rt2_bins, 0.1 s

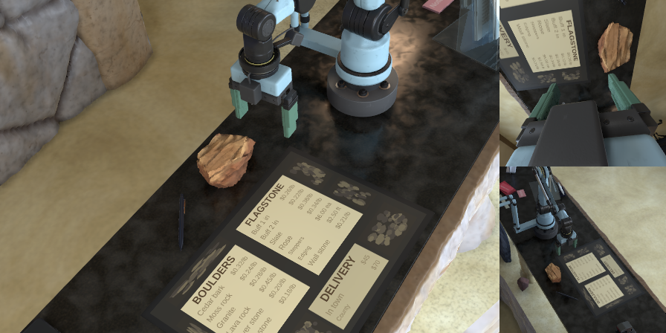R 327 -34 182, 0 1 -100, 3 -100 -1, 94. Camera 983 463 996, -50 -42 -75, -57 82 -8

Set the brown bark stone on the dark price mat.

0 131 112 119 128 127 129 0
